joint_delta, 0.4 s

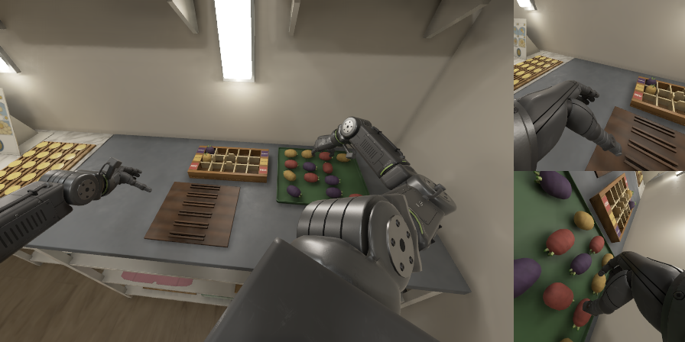R joints -45 53 60 77 81 -61 -80, 241 -730 946, 0 -46 -89, 92 34 -17, 35, tips 13 7 104, 13 72 106, 5 37 62, -8 34 55, -18 33 50. L joints 91 -2 -111 57 97 -25 62, 614 -185 1032, -19 -58 -80, -97 22 7, 81, tips 13 10 103, 18 -89 104, 3 -90 105, -11 -90 102, -24 -88 86. Torso joints 799. Base. Head -54 45. Camera 100 -70 1472, 41 -57 -71, -81 -59 0

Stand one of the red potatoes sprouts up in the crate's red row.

R413487612459675410310499t500500500i500500500m500499500r500500500l499500499 L498499501496502499496500 B500500500
